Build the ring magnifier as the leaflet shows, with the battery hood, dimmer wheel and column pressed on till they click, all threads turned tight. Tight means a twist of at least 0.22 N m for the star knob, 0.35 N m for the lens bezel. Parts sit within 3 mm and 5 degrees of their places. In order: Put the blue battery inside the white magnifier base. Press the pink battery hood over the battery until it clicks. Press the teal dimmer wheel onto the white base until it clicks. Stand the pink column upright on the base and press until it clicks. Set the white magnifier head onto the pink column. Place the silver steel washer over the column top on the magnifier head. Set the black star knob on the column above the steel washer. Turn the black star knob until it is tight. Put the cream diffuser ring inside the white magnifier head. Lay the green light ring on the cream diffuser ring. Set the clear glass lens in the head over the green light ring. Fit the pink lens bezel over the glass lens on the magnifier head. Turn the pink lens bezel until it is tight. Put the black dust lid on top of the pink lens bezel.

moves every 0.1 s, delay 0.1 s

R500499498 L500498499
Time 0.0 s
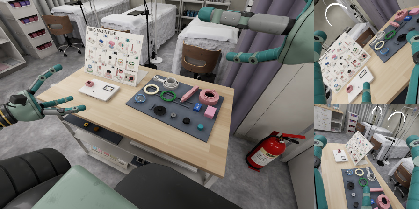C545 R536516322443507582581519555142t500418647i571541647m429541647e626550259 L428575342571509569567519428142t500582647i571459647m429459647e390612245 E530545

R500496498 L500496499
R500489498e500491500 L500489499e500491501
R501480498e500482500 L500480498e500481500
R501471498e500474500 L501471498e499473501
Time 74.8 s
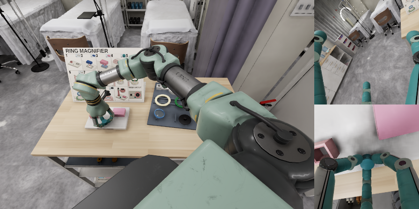C548 R435645352500600500570500428019t500484644i515510645m485509645e502562353 L372574202459509591590519538142t500582647i571459647m429459647e449611133 E460549

R501497499t500499500i501500500m500501500
Rt500498500i502501500m499501500
Rt500497500i502501500m498501500
Ri502501500
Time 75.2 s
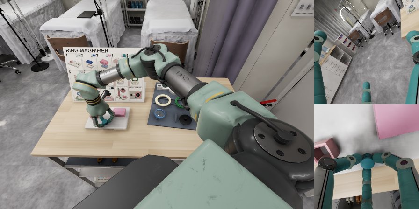C548 R436644351500600500570500428025t500481645i518512645m482511645e502562353 L372574201459509591590519538142t500582647i571459647m429459647e450611132 E460549

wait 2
Rt500497500i502501500m498501500
R502499500t500495502i502501501m497502501
Ri503501501m496502501
Rt500497501
Rt500498501
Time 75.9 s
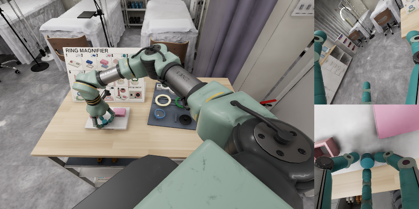C548 R436644351500600500570500428035t500475646i522513646m478513646e503562353 L372574201459509591590519538142t500582647i571459647m429459647e450611132 E460549

hold
Ri501500500
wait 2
R501495500
R501491500
R501483500
R505476501499502501500
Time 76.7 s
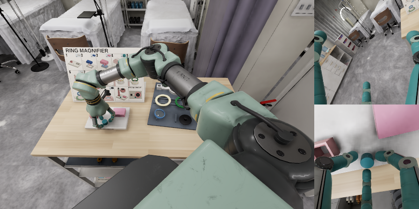C548 R436643351500600500570500428036t500474647i523513646m478513646e503560353 L372574201459509591590519538142t500582647i571459647m429459647e450611132 E460549

R520465505499509506500
R537458510499517513500t500497499i502501500m497501500
R550460514499523520500
R556468515498525524500t500498500
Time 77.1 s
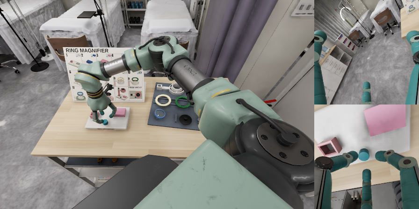C548 R443632353491600500561505421039t500472646i524514646m477514646e521555359 L372574201460509591590519538142t500582647i571459647m429459647e451611132 E460549

R555477514497525527500
R553483514497525528500
R552486514496526527500
R553488515496527526500
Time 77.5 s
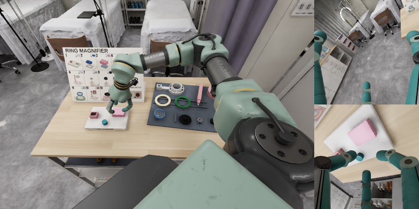C548 R459624358461592504531517407041t500471647i525514646m475514646e555560360 L372574201459509591590519538142t500582647i571459647m429459647e450611132 E460549

R555490516495529523500
R556491517494531520500
R558491517493533515500
R558492518491534511500
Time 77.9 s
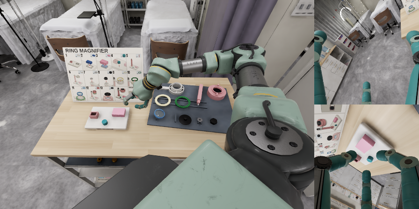C548 R477621365442580516493515401041t500471647i525514646m475514646e583562350 L372574201459509591590519538142t500582647i571459647m429459647e449611132 E460549

R559493519490535508500
R558495520490535507500
R558496520490535508500
R558498520490535509500
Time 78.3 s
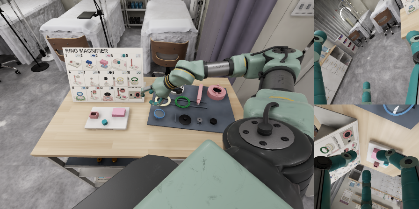C548 R496619372444577531453502412041t500471647i525514646m475514646e599557340 L372574201459509591590519538142t500582647i571459647m429459647e449611132 E460549

R558498520491535510500
R558499520491535510500
R558500521489535507500
R557501522487535503500
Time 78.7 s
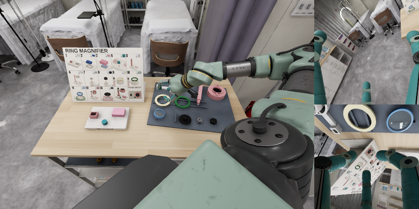C548 R516618379451575545423486438041t500471647i525514646m475514646e608550330 L372574201459509591590519538142t500582647i571459647m429459647e449611132 E460549

R555502523484534497500
R553503523483532493500
R550505523481531490500
R549506522480530488500
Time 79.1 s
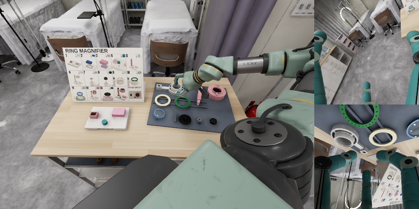C548 R538620389475586544404482480041t500471647i525514646m475514646e610548328 L372574201459509591590519538142t500582647i571459647m429459647e449611132 E460549

R549509523479529488500
R549512524479528488500
R547518524483525490500
R542522522487522492500
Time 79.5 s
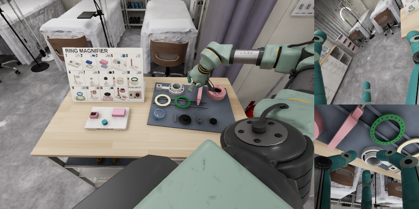C548 R555625396499596527401494516041t500471647i525514646m475514646e605552334 L372574201459510591590519538142t500582647i571459647m429459647e449611132 E460549

R531525516493515495500
R518524509496510497500
R508516503
hold
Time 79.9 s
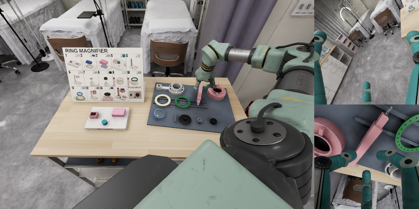C548 R563633400506598519405500530041t500471647i525514646m475514646e602555337 L372574201459510591590519538142t500582647i571459647m429459647e449611132 E460549

R501501499501500500500
hold
hold
hold
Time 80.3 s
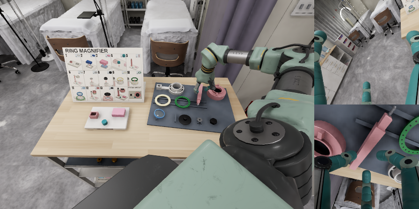C548 R563634401506598520405500530041t500471647i525514646m475514646e602555337 L372574201459510591590519538142t500582647i571459647m429459647e449611132 E460549

R500507498
R499516497499500500500
R499525496
R499527497
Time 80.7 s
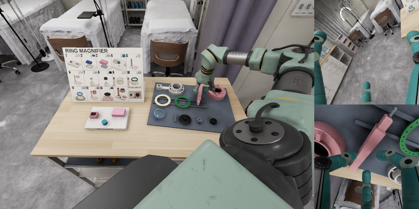C548 R563637400506598519405500530041t500471647i525514646m475514646e601557338 L372574201459510591590519538142t500582647i571459647m429459647e449611132 E460549

R500524498
R501518498
R500510498
hold
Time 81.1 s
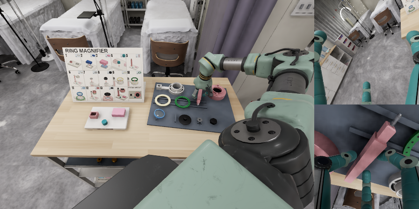C548 R563646400506598519405500530041t500471647i525514646m475514646e600559338 L372574201459510591590519538142t500582647i571459647m429459647e449611132 E460549

R500500499
Rt500505500i497498500m503499500
Rt500512500i490494500m510495500
hold
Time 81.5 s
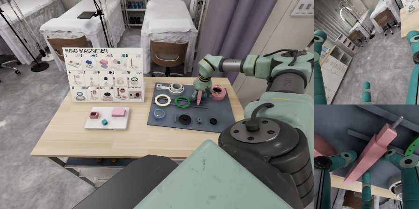C548 R563646400506598519405500530038t500474647i523513647m476514646e599560339 L372574201459510591590519538142t500582647i571459647m429459647e449611132 E460549

Rt500506500i495498500m508495500
Rt500499499i501500499
Rt500506497i494495497m504496498
Rt500513494i486491493m511492493
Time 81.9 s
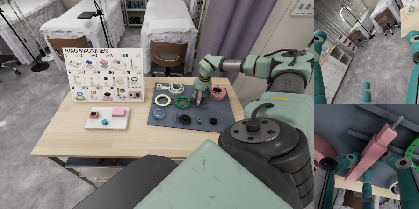C548 R563646400506598519405500530025t500478647i517511646m483511647e599560339 L372574201459510591590519538142t500582647i571459647m429459647e449611132 E460549

Rt500519492i479488489m518488489
Rt500520491i481488489m518488488
Rt500520491i487488492m514488491
Rt500519491i493487494m508488493
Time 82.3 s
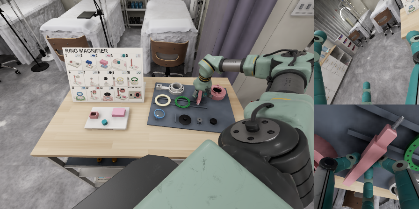C548 R563647400506598519405500530015t500480647i508510644m491510643e599560338 L372574201459510591590519538142t500582647i571459647m429459647e449611132 E460549

Ri494486494m507487494
hold
Ri495485494m506486494
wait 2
Rt500520490i496485494m505485494
R499497498
hold
Ri497484495m504485495
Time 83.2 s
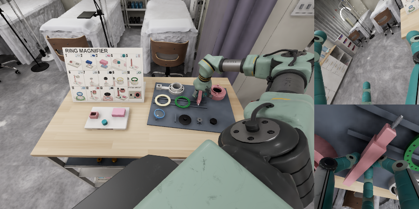C548 R563646399506598519405500530015t500479647i508510644m491510644e599560338 L372574201459510591590519538142t500582647i571459647m429459647e449611132 E460549

hold
Ri498484495m503485495
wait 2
R500494499t500520491i488489491m511490491
R500489499
